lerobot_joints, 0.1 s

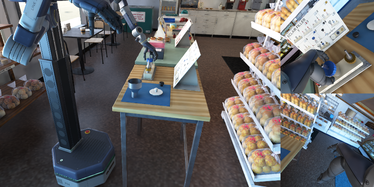R joints 66 77 -33 94 76 -97 12, 493 -360 1322, 17 21 -96, 98 7 19, 96, tips 15 -12 123, 21 106 124, 4 106 125, -13 107 122, -28 104 102. L joints 76 101 -146 93 -8 -5 121, 426 459 948, 0 -1 -100, -100 -9 0, 62, tips 15 -8 124, 24 -85 125, 6 -85 125, -10 -40 66, -22 -39 58. Torso joints 709. Base. Camera 849 -998 1460, -28 83 -48, 94 34 2
{"right_j1.pos": 65.7, "right_j2.pos": 77.1, "right_j3.pos": -33.4, "right_j4.pos": 93.7, "right_j5.pos": 76.0, "right_j6.pos": -96.7, "right_j7.pos": 12.2, "right_grip.pos": 100, "right_thumb_x.pos": 14.9, "right_thumb_y.pos": -12.1, "right_thumb_z.pos": 123.1, "right_index_x.pos": 21.1, "right_index_y.pos": 105.7, "right_index_z.pos": 124.2, "right_middle_x.pos": 4.0, "right_middle_y.pos": 106.3, "right_middle_z.pos": 125.3, "right_ring_x.pos": -12.5, "right_ring_y.pos": 106.7, "right_ring_z.pos": 121.6, "right_little_x.pos": -28.1, "right_little_y.pos": 104.4, "right_little_z.pos": 102.2, "left_j1.pos": 75.6, "left_j2.pos": 101.1, "left_j3.pos": -145.7, "left_j4.pos": 92.9, "left_j5.pos": -8.1, "left_j6.pos": -5.3, "left_j7.pos": 120.8, "left_grip.pos": 65, "left_thumb_x.pos": 15.0, "left_thumb_y.pos": -7.7, "left_thumb_z.pos": 124.3, "left_index_x.pos": 24.1, "left_index_y.pos": -84.7, "left_index_z.pos": 125.0, "left_middle_x.pos": 6.3, "left_middle_y.pos": -85.3, "left_middle_z.pos": 125.2, "left_ring_x.pos": -9.6, "left_ring_y.pos": -40.1, "left_ring_z.pos": 65.8, "left_little_x.pos": -21.7, "left_little_y.pos": -39.1, "left_little_z.pos": 58.3, "t1.pos": 709.4, "forward.pos": 0.0, "left.pos": 0.0, "turn_left.pos": 0.0}

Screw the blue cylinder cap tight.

{"right_j1.pos": 65.8, "right_j2.pos": 76.9, "right_j3.pos": -33.3, "right_j4.pos": 93.9, "right_j5.pos": 76.0, "right_j6.pos": -96.8, "right_j7.pos": 12.2, "right_grip.pos": 100, "right_thumb_x.pos": 14.9, "right_thumb_y.pos": -12.0, "right_thumb_z.pos": 123.1, "right_index_x.pos": 21.1, "right_index_y.pos": 105.6, "right_index_z.pos": 124.2, "right_middle_x.pos": 3.9, "right_middle_y.pos": 106.3, "right_middle_z.pos": 125.3, "right_ring_x.pos": -12.6, "right_ring_y.pos": 106.7, "right_ring_z.pos": 121.6, "right_little_x.pos": -28.2, "right_little_y.pos": 104.3, "right_little_z.pos": 102.2, "left_j1.pos": 73.8, "left_j2.pos": 101.7, "left_j3.pos": -146.6, "left_j4.pos": 95.5, "left_j5.pos": 7.0, "left_j6.pos": -13.1, "left_j7.pos": 114.1, "left_grip.pos": 65, "left_thumb_x.pos": 14.3, "left_thumb_y.pos": -8.2, "left_thumb_z.pos": 124.2, "left_index_x.pos": 24.1, "left_index_y.pos": -84.9, "left_index_z.pos": 125.0, "left_middle_x.pos": 6.3, "left_middle_y.pos": -85.4, "left_middle_z.pos": 125.2, "left_ring_x.pos": -9.7, "left_ring_y.pos": -40.0, "left_ring_z.pos": 65.9, "left_little_x.pos": -20.7, "left_little_y.pos": -39.1, "left_little_z.pos": 60.0, "t1.pos": 710.5, "forward.pos": 0.0, "left.pos": 0.0, "turn_left.pos": 0.0}
